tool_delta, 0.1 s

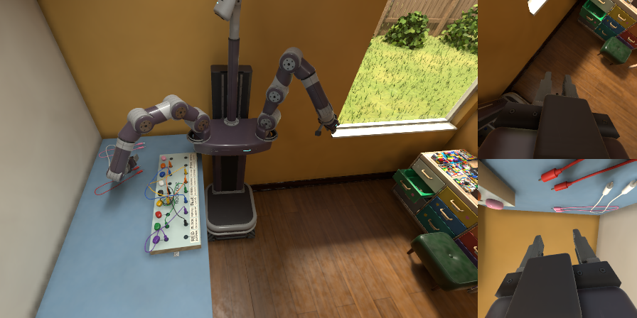R -542 918 896, -13 46 88, -94 22 -26, 60. L 541 761 1016, 51 78 36, 59 -1 -81, 25. Base. Camera 1043, 3 70 71, 100 -5 0

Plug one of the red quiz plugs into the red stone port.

R501506513525509527500 L500500500 B500500500
